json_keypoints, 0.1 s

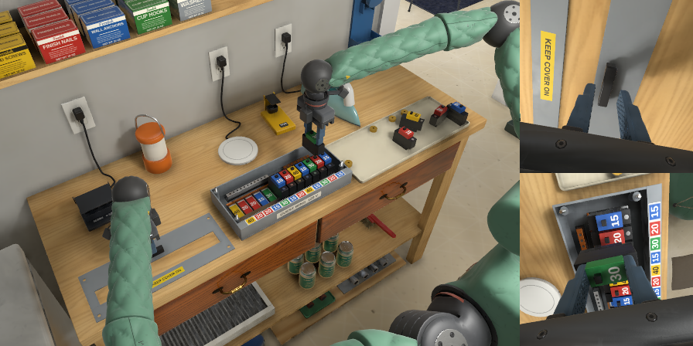R 705 35 163, 0 -1 -100, -100 -2 0, 41. L 714 588 53, 0 0 -100, 100 -4 0, 28. Base. Camera -67 719 1066, 59 -37 -72, -56 -83 -3
{"right": {"points": [705.0, 36.2, 282.9, 735.2, 36.0, 162.8, 674.1, 34.9, 162.9]}, "left": {"points": [713.6, 588.0, 173.5, 737.5, 586.8, 53.5, 689.7, 588.5, 53.5]}, "base": [0.0, 0.0, 0.000]}

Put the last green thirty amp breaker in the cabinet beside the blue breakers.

{"right": {"points": [703.2, 100.2, 283.3, 729.0, 99.7, 163.2, 676.8, 99.7, 163.4]}, "left": {"points": [713.7, 587.8, 173.3, 737.7, 586.6, 53.3, 689.8, 588.4, 53.3]}}
